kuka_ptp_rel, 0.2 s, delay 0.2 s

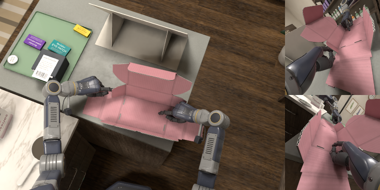R joints 25 35 -23 63 65 -86 -73, 537 -136 876, 0 28 -96, 31 91 27, 0, tips 33 78 94, 29 110 121, 6 40 64, -10 37 58, -22 37 54. L joints 27 38 -13 57 68 -82 -82, 588 199 897, 19 -36 -91, -41 81 -41, 0, tips 32 -78 94, 28 -109 122, 5 -40 64, -10 -38 59, -22 -38 55. Torso joints 629. Base. Camera 190 -58 2096, 33 6 -94, 19 -98 0

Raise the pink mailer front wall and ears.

R: PTP_REL {A1 -0.02, A2 0.04, A3 0.00, A4 -0.09, A5 0.01, A6 0.02, A7 -0.03}
L: PTP_REL {A1 -2.43, A2 -3.69, A3 -0.57, A4 5.77, A5 -1.85, A6 3.58, A7 4.66}
